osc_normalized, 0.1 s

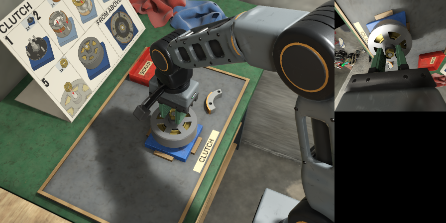R 428 -153 116, 1 0 -100, 100 -7 1, 28. Base. Camera 180 355 822, 29 -56 -78, -90 -44 -2

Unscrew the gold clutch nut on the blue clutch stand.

[-0.002, -0.001, 0.003, 0.004, -0.004, -0.345, 0.40, 0.000, 0.000, 0.000]
